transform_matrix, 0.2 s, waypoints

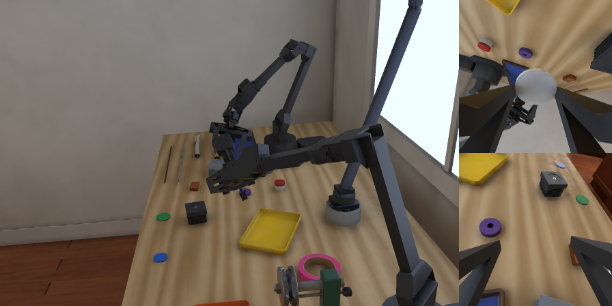R 293 -322 110, 34 73 -60, 94 -22 26, 66. L 307 -37 143, -11 -81 -57, 97 3 -23, 37. Camera 456 1008 689, -12 -91 -40, -99 16 -6
right matrix: -0.055 0.940 0.337 0.293 0.652 -0.222 0.725 -0.322 0.757 0.260 -0.600 0.110; gripper: 0.066
left matrix: -0.203 0.973 -0.108 0.307 0.579 0.031 -0.815 -0.037 -0.790 -0.228 -0.570 0.143; gripper: 0.037

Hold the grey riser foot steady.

right matrix: 0.071 0.932 0.355 0.294 0.669 -0.309 0.676 -0.353 0.740 0.189 -0.645 0.099
left matrix: -0.151 0.983 -0.106 0.309 0.684 0.026 -0.729 -0.037 -0.714 -0.182 -0.676 0.138; gripper: 0.035
